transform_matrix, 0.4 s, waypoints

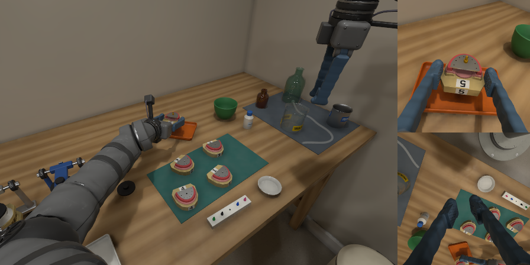R 453 -135 278, 0 -1 -100, -78 63 -1, 20. L 778 159 63, 75 -54 -39, -58 -81 -1, 67. Camera 141 283 508, 74 -27 -62, -34 -94 0
right matrix: -0.628 -0.779 0.002 0.453 -0.779 0.628 -0.006 -0.135 0.003 -0.005 -1.000 0.278; gripper: 0.020
left matrix: 0.310 -0.584 0.750 0.778 -0.229 -0.812 -0.537 0.159 0.923 -0.006 -0.385 0.063; gripper: 0.067

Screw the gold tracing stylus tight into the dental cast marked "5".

right matrix: -0.624 -0.782 -0.003 0.453 -0.782 0.624 -0.008 -0.135 0.009 -0.002 -1.000 0.278
left matrix: 0.307 -0.596 0.742 0.778 -0.230 -0.803 -0.550 0.158 0.924 -0.002 -0.383 0.043; gripper: 0.057
